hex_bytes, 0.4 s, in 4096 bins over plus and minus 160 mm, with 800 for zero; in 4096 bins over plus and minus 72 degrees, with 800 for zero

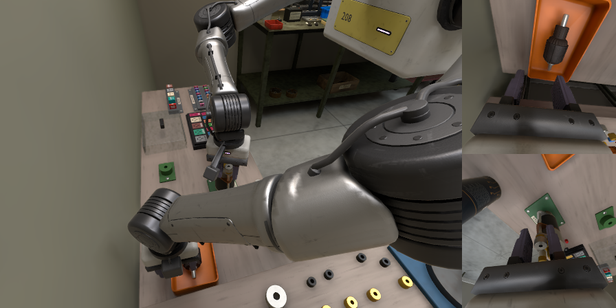R 3 425 387, 0 100 0, -99 0 16, 28. L -100 489 183, 0 100 0, 97 0 23, 50. Base. Camera 591, 2 69 73, 100 -3 0

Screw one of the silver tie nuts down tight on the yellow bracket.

7C57857F87FD80425FB3A80080080080080080076B800800800
